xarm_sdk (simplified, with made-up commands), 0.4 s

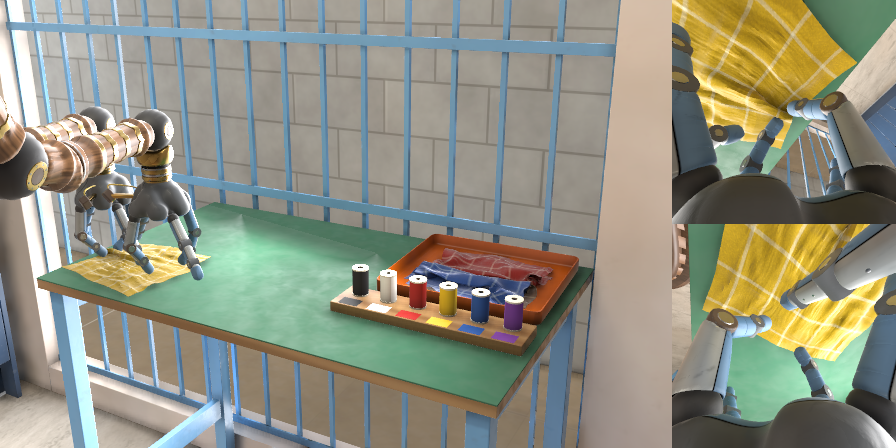R 729 23 11, 0 0 -100, 93 -38 0, 55, tips 0 -38 179, 146 0 158, 0 37 179, -146 0 157. L 755 212 -2, 0 0 -100, -95 31 0, 16, tips 0 20 175, 138 0 164, 0 -15 173, -139 0 163. Base. Camera -390 -1065 618, 81 48 -33, 51 -86 -2
right.set_servo_cartesian([729.0, 22.6, 11.4, 179.8, 0.0, 67.8])
right.set_gripper_position(240)
right.move_thumb(0.0, -37.8, 178.9)
right.move_index(145.5, 0.0, 157.8)
right.move_middle(0.0, 37.1, 179.0)
right.move_ring(-146.1, 0.0, 157.3)
left.set_servo_cartesian([755.2, 211.9, -2.4, -180.0, -0.2, -108.1])
left.set_gripper_position(68)
left.move_thumb(0.0, 20.1, 174.9)
left.move_index(138.5, 0.2, 163.7)
left.move_middle(-0.2, -15.1, 173.2)
left.move_ring(-138.9, 0.1, 163.2)
base.move(0.0, 0.0, 0.0)

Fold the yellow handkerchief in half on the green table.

right.set_servo_cartesian([729.0, 22.6, 11.3, 179.8, 0.0, 67.8])
right.move_thumb(0.0, -37.2, 178.5)
right.move_index(146.3, 0.0, 158.0)
right.move_middle(0.0, 37.5, 179.2)
right.move_ring(-146.2, 0.0, 157.2)
left.set_servo_cartesian([756.5, 212.0, -2.3, -180.0, -0.2, -108.1])
left.set_gripper_position(118)
left.move_thumb(0.0, 22.8, 178.2)
left.move_index(146.0, 0.2, 157.5)
left.move_middle(-0.2, -21.8, 177.8)
left.move_ring(-145.3, 0.1, 157.9)
